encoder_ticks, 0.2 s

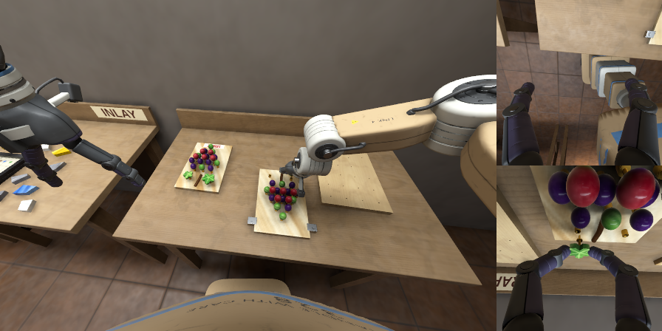R joints 97 15 -115 100 -67 -32 91, 492 -171 73, 54 -7 -84, 12 99 0, 24, tips 0 -20 146, 0 20 146. L joints 155 40 -116 128 -76 48 -97, 274 271 320, 0 0 -100, 0 -100 0, 126, tips 0 75 146, 0 -74 147. Torso joints 540. Base. Camera 98 1 558, 66 0 -75, -1 -100 0
3147,2221,744,3188,1284,1689,3088,24,0,-20,146,0,20,146,3809,2501,734,3499,1181,2599,940,126,0,75,146,0,-74,147,540,0,0,2048

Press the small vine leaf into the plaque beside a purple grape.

3147,2225,744,3190,1286,1688,3085,9,0,-12,143,0,7,142,3809,2501,734,3499,1181,2599,940,126,0,75,146,0,-74,147,540,0,0,2048
